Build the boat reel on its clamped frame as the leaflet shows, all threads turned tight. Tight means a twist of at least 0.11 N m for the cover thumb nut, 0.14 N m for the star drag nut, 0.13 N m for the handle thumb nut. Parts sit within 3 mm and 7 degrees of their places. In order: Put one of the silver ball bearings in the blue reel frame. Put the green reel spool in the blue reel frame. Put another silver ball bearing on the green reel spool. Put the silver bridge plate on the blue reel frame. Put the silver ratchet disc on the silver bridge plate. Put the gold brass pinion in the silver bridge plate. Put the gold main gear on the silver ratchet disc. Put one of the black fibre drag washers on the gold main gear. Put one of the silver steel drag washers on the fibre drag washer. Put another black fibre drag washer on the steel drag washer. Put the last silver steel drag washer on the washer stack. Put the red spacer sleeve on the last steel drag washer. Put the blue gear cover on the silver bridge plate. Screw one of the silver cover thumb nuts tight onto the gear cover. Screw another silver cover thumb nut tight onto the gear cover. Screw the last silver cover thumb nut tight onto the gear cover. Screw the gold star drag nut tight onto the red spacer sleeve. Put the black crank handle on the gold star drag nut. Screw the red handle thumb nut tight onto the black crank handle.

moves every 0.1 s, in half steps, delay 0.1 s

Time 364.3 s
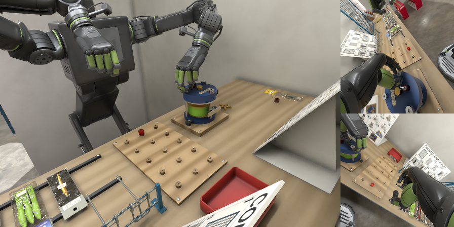C530 R452544385500600500572500431014t518527606i518567608m506543574r490540566l478539560e366486368 L511565409500600499569501572015t514468623i523435626m506442623r490457556l478458551e537512498

L498498504t501497501i500504500m500495502
L500498503502500499500t501500500m500499501
Lt501495498i499504498m500503499l500499499
Lt501488496i499508497m500506498r500500497l500500498
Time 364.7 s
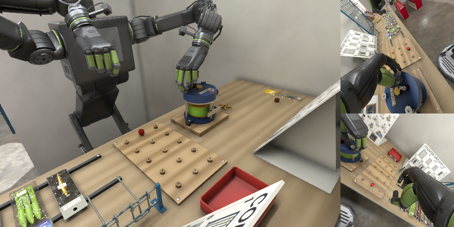C530 R452544386500600500572500431014t518527606i518567608m506543574r490540566l478539560e366486368 L511565409500600500569500572014t515466624i524438626m506437625r490459566l479461560e537512498

Lt502483494i498511496m500508497l501500497
L500498503t501487496i499510497m500506498r500500497l501500497
L500498503500504500500r500500497
L498498501500524500500l501500498
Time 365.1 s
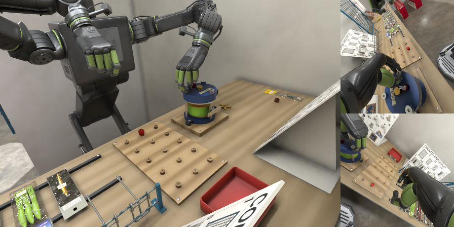C530 R452544385500600500572500431014t518527606i518567608m506543574r490540566l478539560e366486368 L511565409500600500569500572009t515463623i524438625m506440624r490459563l479461557e537512498

L498498501500544500500t501487495i498511496m500506497r500500497l500500498
L498498501500554500500t501488496i498511497m500505498l500500498
L497498502500556500500r500499497l500500498
L497498502500556500500t499488495l500499498e490510453
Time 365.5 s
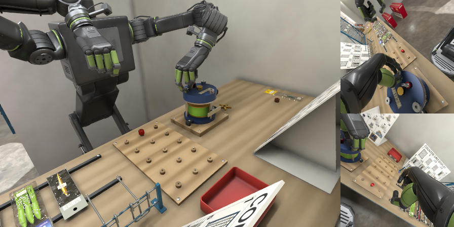C530 R452544385500600500572500431014t518527606i518567608m506543574r490540566l478539560e366486368 L511565409500600500586500551009t517463624i525438626m506441624r490460560l479461554e537515492

L496498505500556500500t499486495i497511496r500499498
L496498508503556500500t499484494i497512496m500504498r500499498l500499499
L496498508503556500500t498482493i497514495m500504498l500499499e482504449
L497498510502556499500t497481492m500504498r499499499e481500450
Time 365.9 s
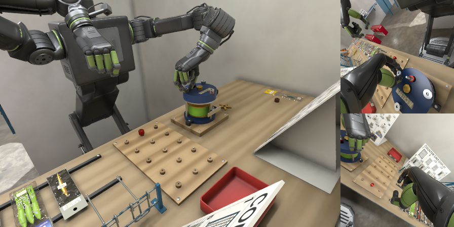C530 R452544385500600500572500431014t518527606i518567608m506543574r490540566l478539560e366486368 L511565408500600499599500512007t518463623i524438626m506443624r490458557l479460552e535518482

L498498511502552499500i497515494r499499499l500499499e480500452
L498498511502532499500t495481492m501501499
L498498511502514499500
Lt492481492i499517494
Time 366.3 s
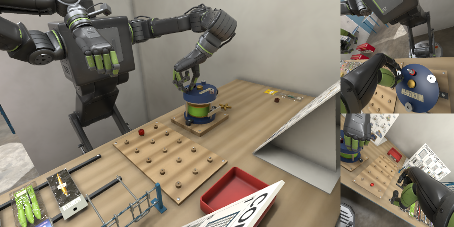C530 R452544385500600500572500431014t518527606i518567608m506543574r490540566l478539560e366486368 L510565408499600499598500478007t521463623i523437626m505446623r490457556l478459551e531518473

hold
L499498513502500499500t495486495i499513496
L501498512502496499500t498495498i499504499m500499500
L500496510502490499500t500501500i499499500
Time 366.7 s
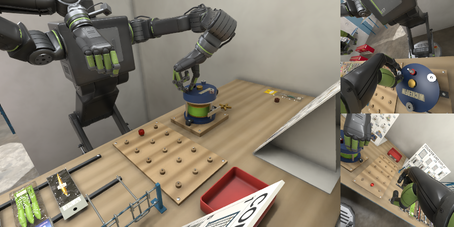C530 R452544385500600500572500431014t518527606i518567608m506543574r490540566l478539560e366486368 L510565408499600499597500477007t521464624i523437626m506446623r490457556l478459551e531518473

L500492510502474499500t500503500i499496500m500497500
L500486507502452499500t499504500i500494500m500495500
L501486509500426497500i500497500e523484565
L504490505499406498500t500502500e524478584
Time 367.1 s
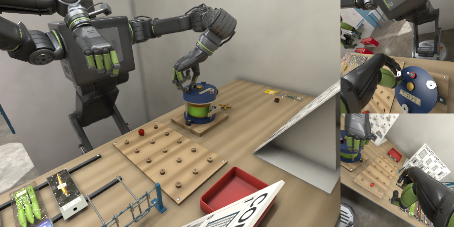C530 R452544385500600500572500431014t518527606i518567608m506543574r490540566l478539560e366486368 L510564409500600500600500497014t521467624i522433626m505441623r490457556l478459551e533518478

L502496503497400500500e519480588
L501502502498408501500
L500506500498436501500
L498508501498466501500
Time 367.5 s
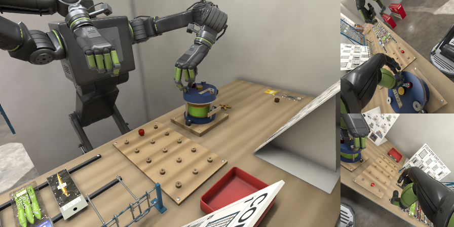C530 R452544386500600500572500431014t518527606i518567608m506543574r490540566l478539560e366486368 L511563409500600500580500560018t521468624i522433626m505439623r490457556l478459551e537514495

L498506501498486501500
Lm500501500
hold
Lm500501500
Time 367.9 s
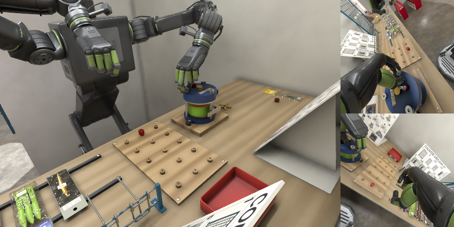C530 R452544385500600500572500431014t518527606i518567608m506543574r490540566l478539560e366486368 L511565409499600500569501572017t521468624i522433626m505440623r490457556l478459551e538513498

hold
hold
L498498501
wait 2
Lt494498501i501507499m501496502r501503510l501502509
hold
Lt495497501i501507500r500501508
Lt498500500i500501500
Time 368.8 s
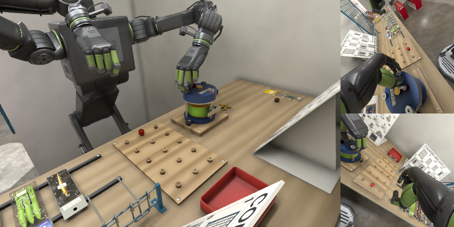C530 R452544386500600500572500431014t518527606i518567608m506543574r490540566l478539560e366486368 L511565409499600500569501572015t517467625i523437626m506437625r490460564l479461558e538513498

L500500500t500494498i499503499m500503499l500500499
Lt501487495i499507497m500507498r500500497l500500497
Lt502481493i499510497m500509497
L498498501499498498500t501484493i499510496r500500497l501500497
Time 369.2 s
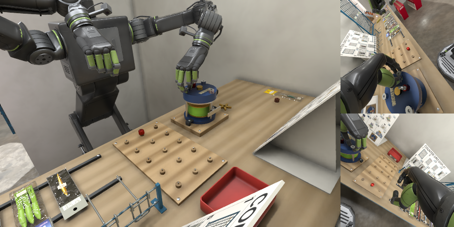C530 R452544386500600500572500431014t518527606i518567608m506543574r490540566l478539560e366486368 L511565409499600500569501572011t516464624i524438626m506439624r490460565l479461558e538513498

L498498501499512498500t501487495i498509497m500505498r500500497
L497498500500534500500l501499498e498508474
L497498500503550500500r500500497l500499498
L496498501502556499500m500503499l500500498
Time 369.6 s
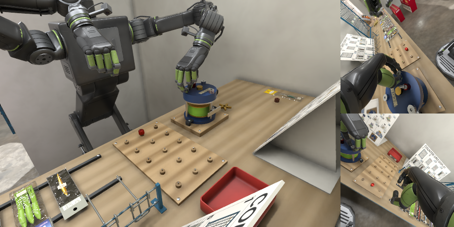C530 R452544386500600500572500431014t518527606i518567608m506543574r490540566l478539560e366486368 L511565409500600499577501564009t516463623i524438625m506441624r490460561l479460555e537514496

L497498502500556500500t499487496r500499497l500500498
L496498505500556500500t497484495i498511497m500503499l500499498e489508451
L495498506500556500500t497482493i498513495m500503498r500499498l500499498
L495498506503556500500t497481492i498515495m500504498r500499498
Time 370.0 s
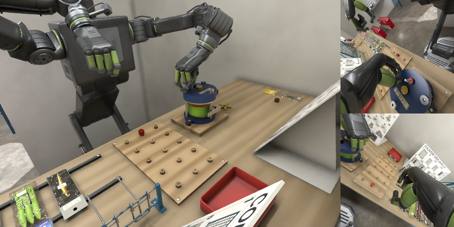C530 R452544385500600500572500431014t518527606i518567608m506543574r490540566l478539560e366486368 L511565408500600499596500527008t519463624i524437626m506443623r490459558l479459553e536517486

L494498509503556500500l500499499
L496498508502558499500t496481492r499499499e478500446
L497498510502544499500m501501499r499498499e482496459
L497498510502522499500
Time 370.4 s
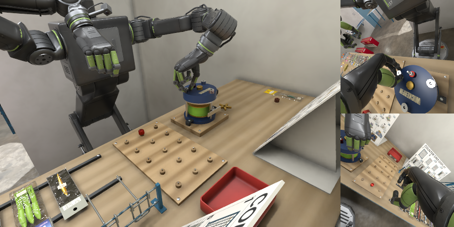C530 R452544385500600500572500431014t518527606i518567608m506543574r490540566l478539560e366486368 L511565408500600499599500486006t521462623i523437626m505446623r490458556l478458551e532518475

L498498511t492481492i498517494m501499500
hold
Lt490481492m501498501
L498498511502500499500t495490496i500509497m500499500
L499498508502496499500t501500500i501500500m500500499
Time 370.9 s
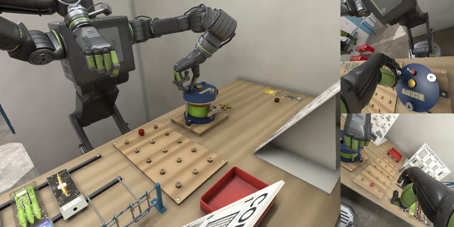C530 R452544385500600500572500431014t518527606i518567608m506543574r490540566l478539560e366486368 L510565408499600499597500477006t521463624i523437626m505447622r490457556l478458551e531518473

L499494508502494499500t500502500i500498500m500497500
L499490508t500504500i499495500m500495500
L499478506502502499500t497506500i499495500m500491502r500501502l500501501
L499466506499506498500t494507500i500499499m501490502r501504504l501502505
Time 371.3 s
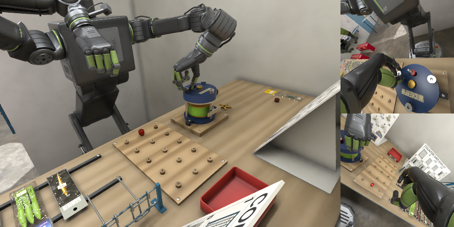C530 R452544385500600500572500431014t518527606i518567608m506543574r490540566l478539560e366486368 L510564408499600500598500480012t522466624i523435626m505444622r490457556l478458551e531518473

L500472503499506498500t494505500m501492502r500501505l500501503
L501488502i501502500m501496502r500501503l501501505
Lr500499504l500501504
hold
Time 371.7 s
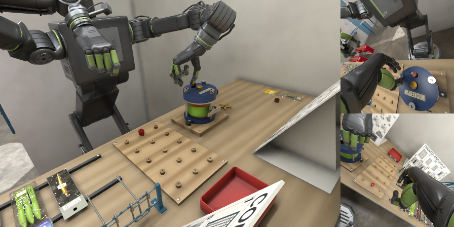C530 R452544386500600500572500431014t518527606i518567608m506543574r490540566l478539560e366486368 L510560409500600499597500476023t516472624i523434625m506434625r490459561l478460555e530516472

Lt499500501r500499503l501501502
Lt499501501i500498500m500501499r500500502l501500501
Lt499509502i499488502m499508494
Lt499523502i497474502m499521476
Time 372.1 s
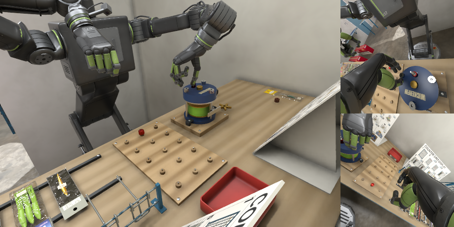C530 R452544386500600500572500431014t518527606i518567608m506543574r490540566l478539560e366486368 L510560409500600500597500476024t515473625i524433626m506435625r490459565l479461559e530516472

Lt500531500i494470500m500522459r500501501
Lt501530497i495474496m501511464l500500501
Li495485496m501501476
Lm500499489
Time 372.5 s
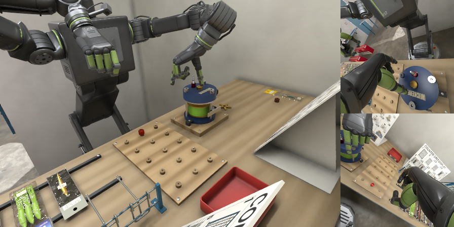C530 R452544385500600500572500431014t518527606i518567608m506543574r490540566l478539560e366486368 L510560409500600500597500476064t515507625i518398625m506457583r490460566l479461559e530516472

Lt500503499i498498499
hold
R506502501500496500500 L509490509500492500500t499489501i499511501m500500499
R516506501500490500500 L526480518500478500500t499484500i499517498
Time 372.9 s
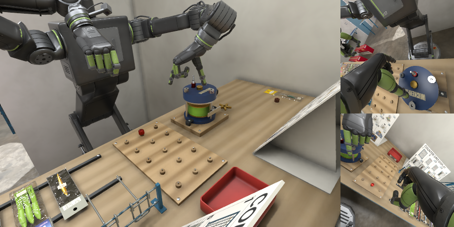C530 R452544385500600500572500431014t518527606i518567608m506543574r490540566l478539560e366486368 L511559409500600500597500477071t515511623i515395624m506457575r490460566l479461560e530516472

R531514502500482500500 L547468530500460500500t500486498i500516496e520482555
R543520501500474500500 L562460541500446500500t500490493i501515484e524480577
R550524501499468498500 L576458551500436500500t501488486i501512485e524484591
R552526500499466498500 L583464553500432500500t501490485i501510489e519490595
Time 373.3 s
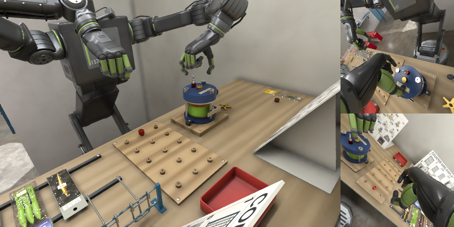C530 R460548385499600500582501443014t518527606i518567608m506543574r490540566l478539560e370488366 L522553416500600500600500510040t515493620i516420614m506456574r490460566l479461560e534513484

R553526498499466498500 L584480555500432500500t501489489i500503497e514498594
R552526497500466500500 L584496555500432500500t500496495i500503499e508506593
R549524496502468499500 L575520549499432498500t500496499i500502500e505514588
R548524498500468497500 L560546538499432498500i500502499l500500499e501522583
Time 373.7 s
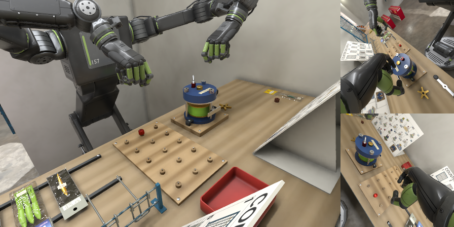C530 R472554384499600500594501466014t518527606i518567608m506543574r490540566l478539560e378493363 L540550427500600500581500558025t516481606i516426607m506456574r490460566l479461560e538512505

R540520498499474498500 L541568529499430498500t500494499i501505499m500500497r500500498l500500498e498526578
R529514499499482498500 L528580522500428497500t500499500i500502500m500500499r499500500l500500499
R514508499500488497500 L521588515500428497500t501496499i501505499m500500498r500500498l500500499
R503502500 L513596511499430498500t500502500i499497501m500500502r500500501l500500501
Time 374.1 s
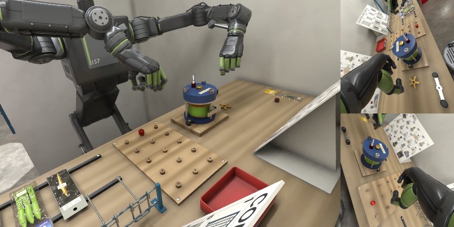C530 R480558384500600500599500483014t518527606i518567608m506543574r490540566l478539560e385497362 L550566433500600501540499592020t516478606i517430607m506456573r490460565l478461559e537517522

L510598510499434498500
L510594507499438498500r500500502e496510518
L509582506499446498500i500499500
L505558504499460498500
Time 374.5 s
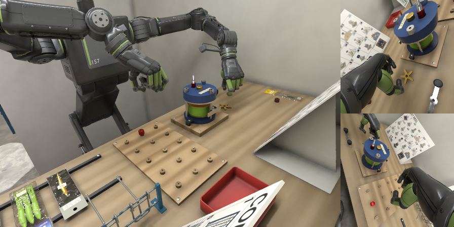C530 R481558384500600500599500485014t518527606i518567608m506543574r490540566l478539560e386498361 L553587435499600500491499600022t516479606i516427608m506456574r490460566l478461559e536522530

L501536504499476498500
L498514501499490498500
hold
hold
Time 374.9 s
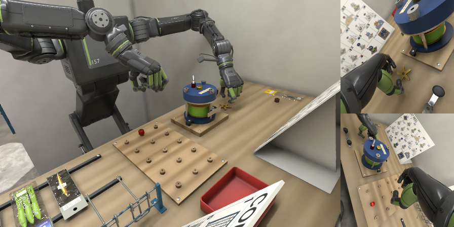C530 R481558384500600500599500485014t518527606i518567608m506543574r490540566l478539560e386498361 L554594436500600500476500597023t516479606i517427608m506456574r490460566l478461559e536523530

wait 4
R494498499 L496496501
hold
L497496500
R497498500
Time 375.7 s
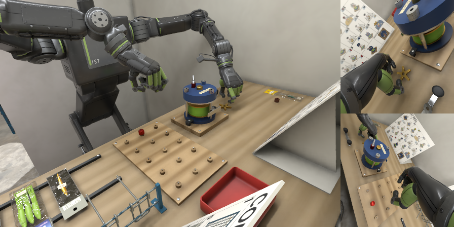C530 R480558384500600500599500485014t518527606i518567608m506543574r490540566l478539560e385498361 L554594436500600500476500597023t516479606i517427608m506456574r490460566l478461559e536523530

hold
L497500500
L498512497
L499526496
L500532497
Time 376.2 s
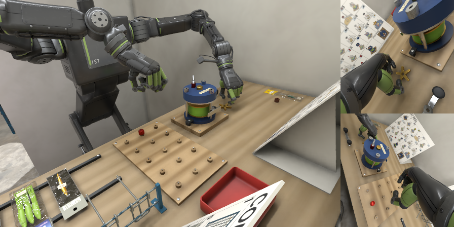C530 R480558384500600500599500485014t518527606i518567608m506543574r490540566l478539560e385498361 L554596435500600500476500597023t516479606i517427608m506456574r490460566l478461559e536523529

L500528500
L497522500
L497516500
hold
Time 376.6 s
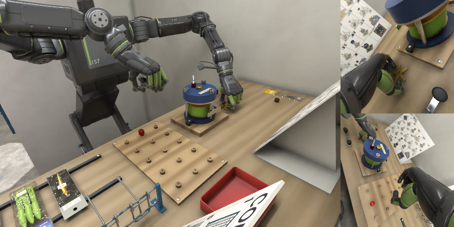C530 R480558384500600500599500485014t518527606i518567608m506543574r490540566l478539560e385498361 L554602435500600500476500597023t516479606i517427607m506456574r490460566l478461559e537525527

L497502502
hold
hold
Lt501495500i500504501
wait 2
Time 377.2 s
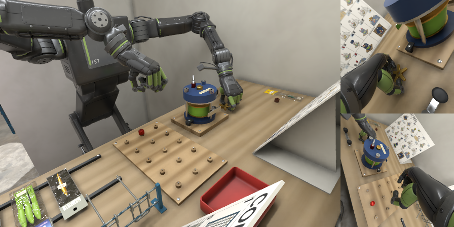C530 R480558384500600500599500485014t518527606i518567608m506543574r490540566l478539560e385498361 L554602434500600499476501597019t517477606i517429607m506456574r490460566l478461559e537526527

Li500504501
Lt500499500i500504501
Lt500503501i501504501
Lt500504500i501504500
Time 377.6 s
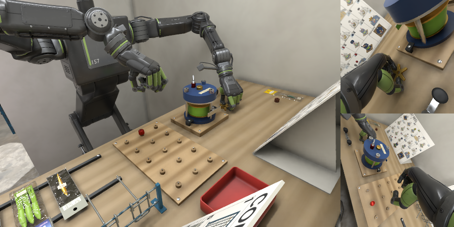C530 R480558384500600500599500485014t518527606i518567608m506543574r490540566l478539560e385498361 L554602434500600499476501597014t517474606i517433607m506456574r490460566l478461559e537526527

Li501505500
hold
Li500504501
Li500504501
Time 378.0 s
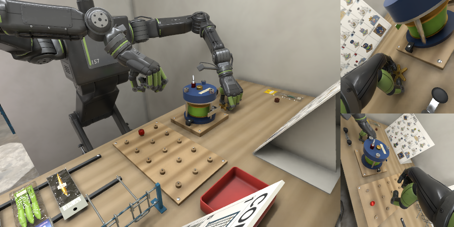C530 R480558384500600500599500485014t518527606i518567608m506543574r490540566l478539560e385498361 L554603434500600499476501597015t517477606i518438607m506456574r490460566l478461559e537526527

Li500504501
Li500504500
Li500501500
Lt500497500i500502499m500500499r500500499l501500499
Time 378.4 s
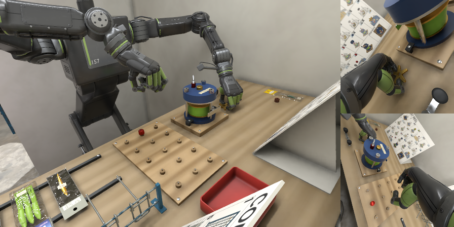C530 R480558384500600500599500485014t518527606i518567608m506543574r490540566l478539560e385498361 L554602434500600499476501597015t517478606i518441608m506457574r490460566l478461559e537526527

Lt500495499i501503498m500500497r500500497l501500497
L498498504
L498490504t500496499i501505499m500500497r500500497l501500497
L498484501m500500497r500500497l501500498
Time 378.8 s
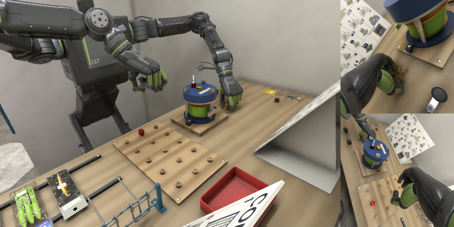C530 R480558384500600500599500485014t518527606i518567608m506543574r490540566l478539560e385498361 L554602435500600500476500597012t517475606i519440608m506456572r490460563l479461557e537526527

L499478498t499499499i500505498m500500497l500500498
L497478500t499501500i500504498m500500497r500500497l500500498
L497478500t500501500m500500497r500499498l500499499
L497482500m500500499
